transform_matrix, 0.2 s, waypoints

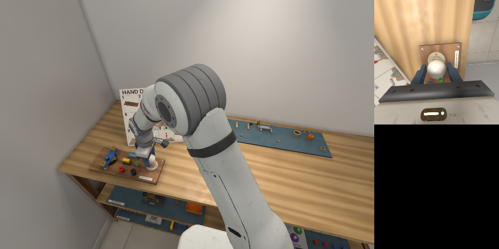R 384 430 77, 0 0 -100, -100 -2 0, 52. Base. Camera 3 169 730, 69 16 -71, 23 -97 0
matrix: 0.020 -1.000 -0.002 0.384 -1.000 -0.020 0.003 0.430 -0.003 0.002 -1.000 0.077; gripper: 0.052
base: 0.000 0.000 0.000

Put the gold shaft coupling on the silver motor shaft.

matrix: 0.021 -1.000 -0.002 0.385 -1.000 -0.021 0.003 0.430 -0.003 0.002 -1.000 0.092
